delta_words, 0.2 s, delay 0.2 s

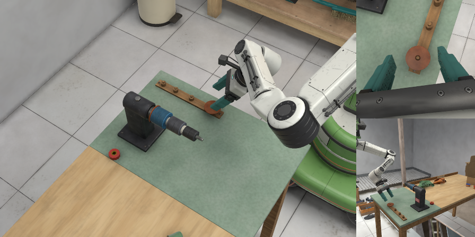R 80 1172 951, -61 79 8, 13 0 99, 76. Base. Camera 1256, -3 80 59, 100 4 0

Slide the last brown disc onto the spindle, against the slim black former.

R left 16 down 47 away 2 tipaway 0 close 6
